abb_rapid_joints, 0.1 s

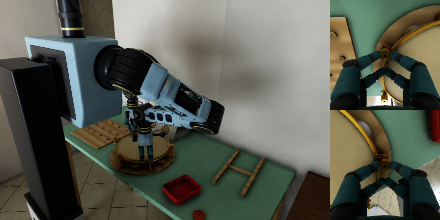R joints 53 27 -101 114 -132 80 40, 281 -40 81, 0 0 -100, -60 -80 0, 14, tips 19 -15 131, 19 15 131, -19 6 127, -19 -6 128. L joints 65 48 -100 99 -113 65 -32, 423 208 81, 0 0 -100, 1 -100 0, 13, tips 19 15 130, 19 -15 130, -19 -5 127, -19 5 127. Torso joints 861. Base. Camera -268 -658 651, 68 62 -38, 67 -74 0
T_ROB_R: MoveAbsJ [53.3,27.4,-100.5,113.6,-131.6,80.2,39.9], vmax, fine, tool0;
T_ROB_R: g_MoveTo 13.9;
T_ROB_R: Set_thumb [18.5,-14.6,131.0];
T_ROB_R: Set_index [18.6,15.4,131.2];
T_ROB_R: Set_middle [-18.6,5.8,127.4];
T_ROB_R: Set_ring [-18.6,-6.1,127.6];
T_ROB_L: MoveAbsJ [65.0,48.4,-99.9,99.2,-112.6,65.2,-32.1], vmax, fine, tool0;
T_ROB_L: g_MoveTo 13.3;
T_ROB_L: Set_thumb [19.2,14.9,130.0];
T_ROB_L: Set_index [18.6,-14.6,130.4];
T_ROB_L: Set_middle [-18.6,-5.3,127.0];
T_ROB_L: Set_ring [-18.6,5.3,126.9];
Set_torso [861.0];
Set_base [0.0,0.0,0.0];

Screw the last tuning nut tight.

T_ROB_R: MoveAbsJ [45.9,26.6,-92.3,111.2,-134.8,84.6,73.4], vmax, fine, tool0;
T_ROB_R: g_MoveTo 0.0;
T_ROB_R: Set_thumb [18.5,-4.1,127.0];
T_ROB_R: Set_index [18.6,-1.1,124.2];
T_ROB_R: Set_middle [-18.6,1.3,125.4];
T_ROB_R: Set_ring [-18.6,-1.6,125.7];
T_ROB_L: MoveAbsJ [68.1,49.1,-103.4,98.3,-110.3,63.3,-74.8], vmax, fine, tool0;
T_ROB_L: g_MoveTo 0.0;
T_ROB_L: Set_thumb [18.4,-3.3,121.8];
T_ROB_L: Set_index [18.6,12.5,116.4];
T_ROB_L: Set_middle [-18.6,10.7,117.9];
T_ROB_L: Set_ring [-18.6,-10.8,117.9];
Set_base [0.1,-0.2,0.0];
